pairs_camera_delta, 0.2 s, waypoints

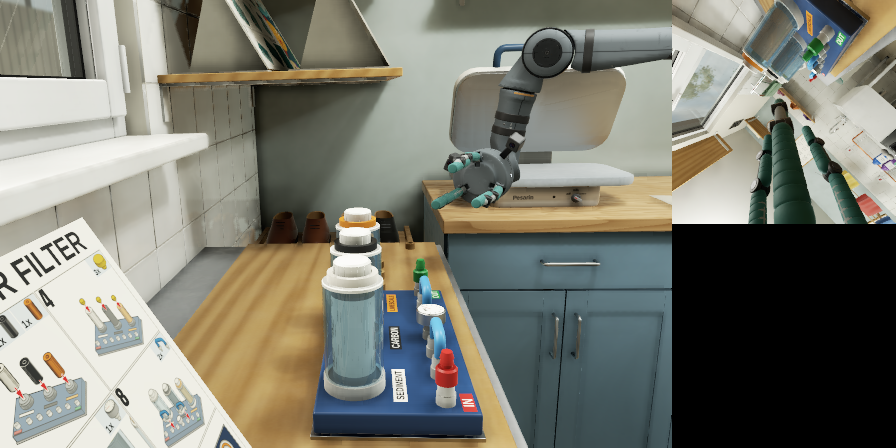R 194 -53 885, -48 21 -85, 12 98 18, 60. Base. Camera 1207, -3 -97 -24

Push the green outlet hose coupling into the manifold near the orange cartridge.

done
